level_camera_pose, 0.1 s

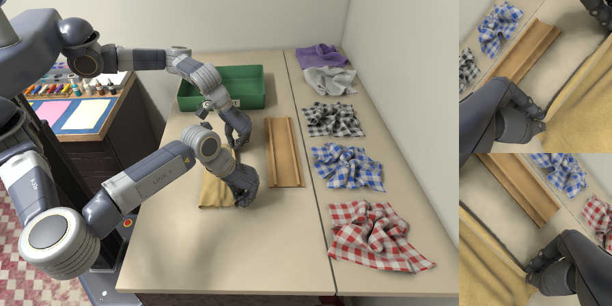R -17 617 473, -17 98 -4, 96 17 21, 0, tips 15 41 125, 22 52 126, 5 49 125, -13 47 122, -28 49 109. L -24 617 668, -16 98 5, -94 -17 29, 0, tips 15 -40 125, 22 -50 126, 2 -48 125, -13 -47 122, -28 -49 109. Base. Camera 641, -5 70 72, 100 7 0
R496654368483598496596517521000t500500500i500500500m500500500r500500500l500500500 L494654417484598505406483529000t500500500i500500500m500500500r500500500l500500500 B500500500

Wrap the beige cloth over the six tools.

Rt505537479i497476489m500491496 L494654417484598505406483530000t505461479i496522488m503510494
